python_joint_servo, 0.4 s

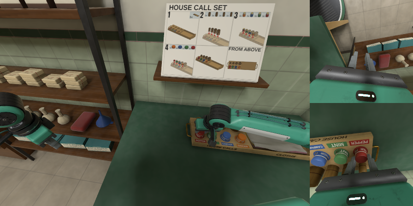R joints 63 68 -76 131 56 -82 74, 487 -311 891, 34 -6 -94, 19 98 1, 36. L joints 111 76 -107 132 90 -84 19, 438 339 1000, 13 -1 -99, 59 81 7, 24. Torso joints 614. Base. Head -8 40. Camera 138 -12 1415, 76 -11 -64, -14 -99 0
right.servo_j([1.103, 1.194, -1.320, 2.286, 0.978, -1.427, 1.299])
right.gripper.move(0.036)
left.servo_j([1.934, 1.327, -1.863, 2.302, 1.572, -1.472, 0.336])
left.gripper.move(0.024)
torso.move(0.614)
base.move(0.000, 0.000, 0.000)
head.move(-0.139, 0.698)

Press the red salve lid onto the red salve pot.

right.servo_j([1.099, 1.194, -1.322, 2.285, 0.974, -1.424, 1.299])
right.gripper.move(0.000)
